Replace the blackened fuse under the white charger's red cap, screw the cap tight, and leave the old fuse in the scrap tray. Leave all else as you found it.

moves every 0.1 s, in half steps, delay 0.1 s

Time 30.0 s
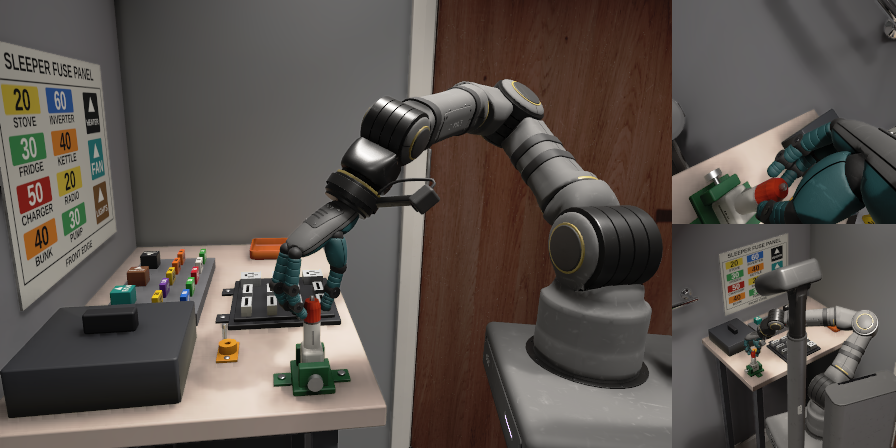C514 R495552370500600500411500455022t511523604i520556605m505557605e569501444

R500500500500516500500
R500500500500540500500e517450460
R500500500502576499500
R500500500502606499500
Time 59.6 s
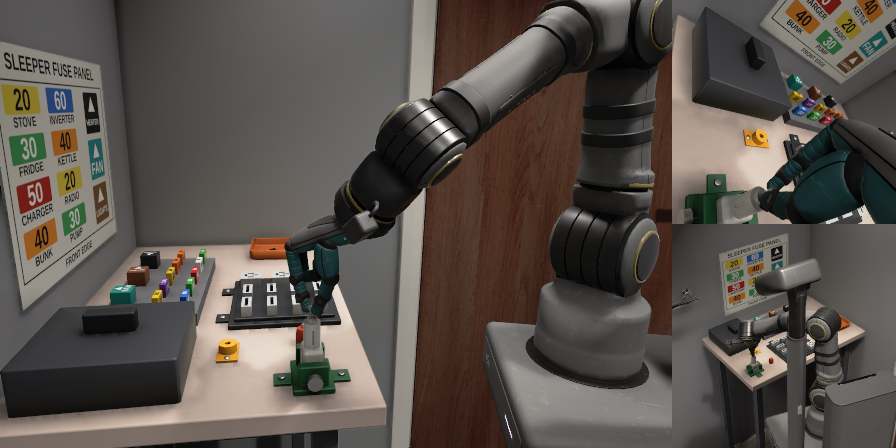C514 R494552371496600504419494558000t512531604i514545605m506538552e581476392

hold
R500498503500502500500t501506498i501495498
R500498503498504501500t500501500i500499500
Rt500499500i500501500
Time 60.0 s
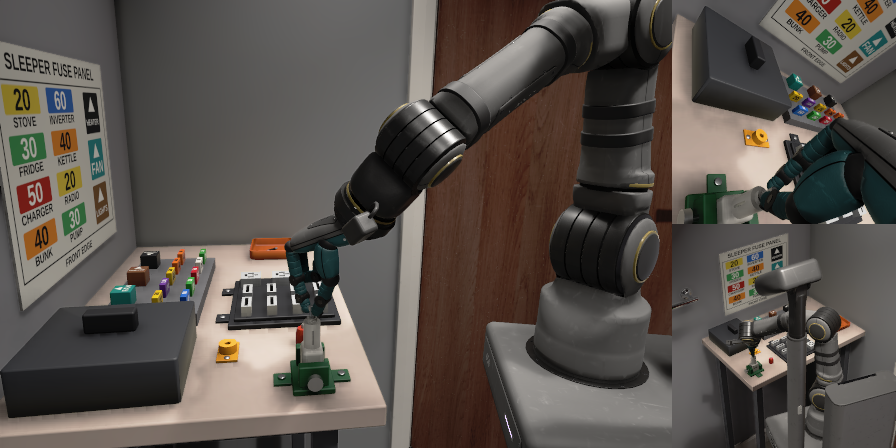C514 R494552371496600504419494558000t512531604i514545606m506538552e581476392

R500500500500502500500t500498500i500501500
Rt500498500i500502500
Rt500498500
Rt500494500i499508500m500500502
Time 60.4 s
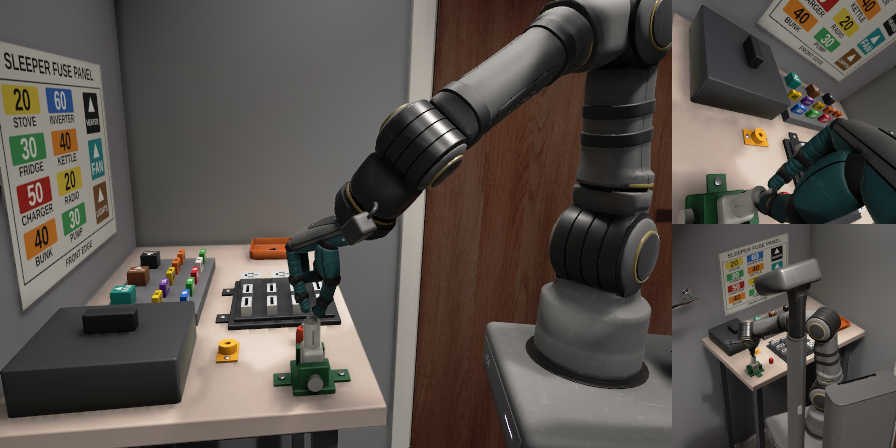C514 R494552370496600504420494560002t512528604i514547606m506538552e581476392

R500498503t500490500i499512500m500497504
R500488503t500492500m500499504
R500476503m500499506
R498468501
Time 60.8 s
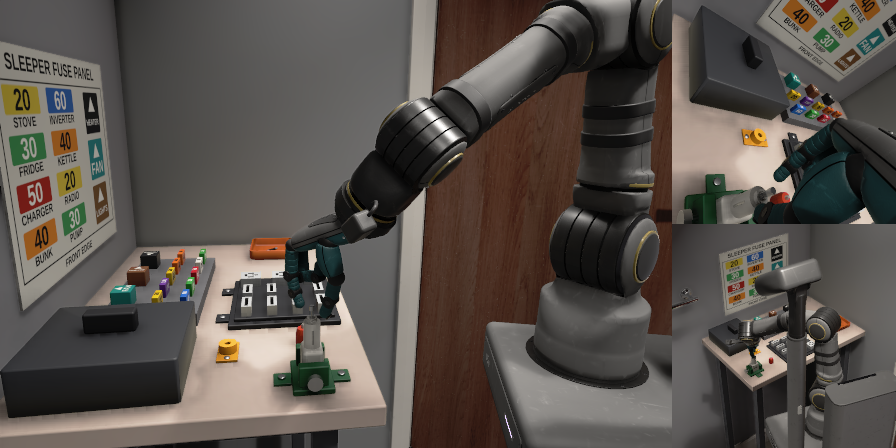C514 R494551371496600504420494560015t512520605i513558606m506536556e581476392

R498468501m500500502
R498478501t501500500m500500502
hold
hold
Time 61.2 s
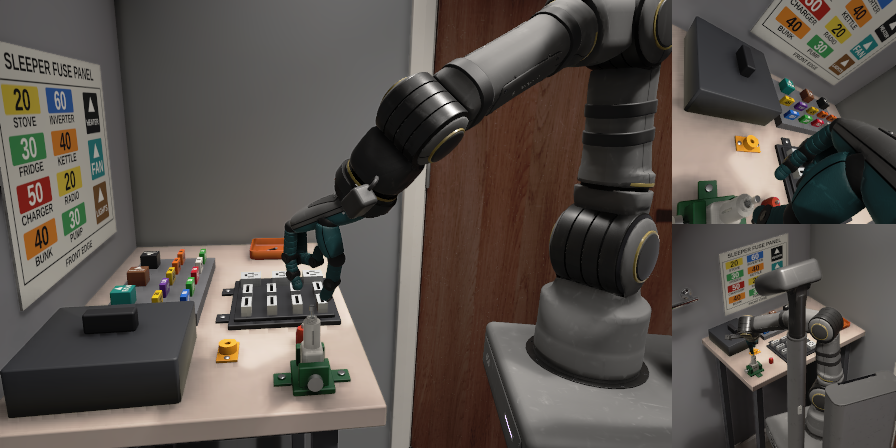C514 R494546370496600504420494560016t512519604i513559606m506536560e583475393

Rm499500502
hold
Rm500501501
Rt500497501i500505501m500501504
